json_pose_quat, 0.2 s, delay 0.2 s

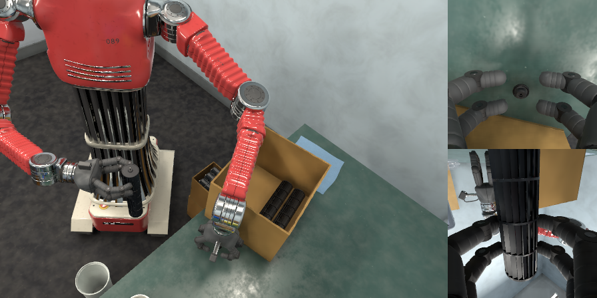R 477 149 154, 8 100 0, -100 8 0, 37, tips 18 -31 146, 18 23 146, -18 23 146, -18 -30 146. L 618 409 24, 0 0 -100, -34 -94 0, 33, tips 18 24 131, 18 -25 131, -18 -24 131, -18 24 131. Camera 991 291 959, -62 12 -77, 3 99 14
{"right": {"position": [0.477, 0.149, 0.154], "rotation": [0.520, -0.478, 0.522, 0.479], "gripper": 0.037, "thumb": [0.018, -0.031, 0.146], "index": [0.018, 0.023, 0.146], "middle": [-0.018, 0.023, 0.146], "ring": [-0.018, -0.030, 0.146]}, "left": {"position": [0.618, 0.409, 0.024], "rotation": [0.001, 0.985, -0.174, 0.001], "gripper": 0.033, "thumb": [0.018, 0.024, 0.131], "index": [0.018, -0.025, 0.131], "middle": [-0.018, -0.024, 0.131], "ring": [-0.018, 0.024, 0.131]}}

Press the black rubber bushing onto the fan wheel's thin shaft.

{"right": {"gripper": 0.022, "thumb": [0.018, 0.002, 0.133], "index": [0.018, -0.017, 0.124], "middle": [-0.018, -0.017, 0.124], "ring": [-0.018, 0.012, 0.127]}, "left": {"position": [0.618, 0.410, 0.013], "gripper": 0.032, "middle": [-0.018, -0.025, 0.131], "ring": [-0.018, 0.025, 0.131]}}
